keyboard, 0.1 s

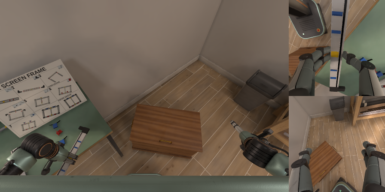R 485 647 213, 47 73 50, 63 13 -77, 126, tips 0 -75 146, 12 74 147, -12 74 147. L -370 726 122, 0 100 -1, -96 0 28, 26, tips 0 21 145, 12 -22 147, -12 -22 146. Base. Head 0 56. Camera 801, 0 83 56, 100 0 0

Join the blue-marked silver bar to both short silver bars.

L> x15
